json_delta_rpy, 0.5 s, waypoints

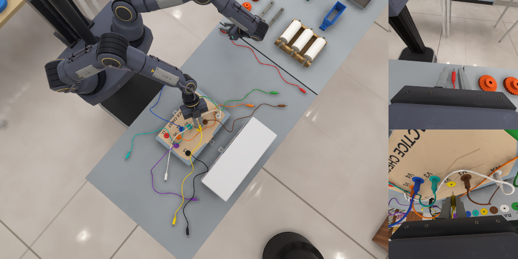R 602 12 957, 56 -33 -76, 51 86 0, 11. L 390 486 923, -76 0 -65, 1 100 0, 22. Base. Camera 717 -156 2131, -10 12 -99, 78 62 -1

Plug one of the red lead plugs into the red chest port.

{"right": {"position": {"x": -0.8, "y": -0.8, "z": -7.8}, "rotation": {"roll": 0.0, "pitch": 0.1, "yaw": 0.0}, "grip": 0.00}, "left": {"position": {"x": -2.1, "y": 6.4, "z": -1.7}, "rotation": {"roll": 0.5, "pitch": 0.5, "yaw": -0.3}}, "base": {"forward": -0.1, "left": 0.0, "turn_left": 0.0}}
